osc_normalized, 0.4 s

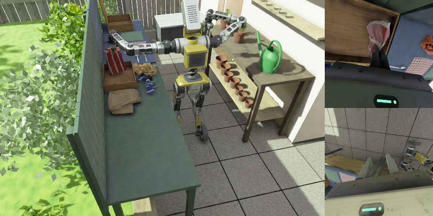R 385 -251 1135, 26 -1 -97, -91 -34 -24, 40. L 347 679 1041, 14 9 -99, 99 1 15, 4. Base. Camera -1727 569 2112, 74 -12 -66, -19 -98 -3

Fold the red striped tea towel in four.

[0.000, 0.000, 0.000, 0.000, 0.000, 0.000, 0.27, -0.169, -0.005, -0.125, -0.035, -0.057, 0.002, 0.89, 0.000, 0.000, 0.000]
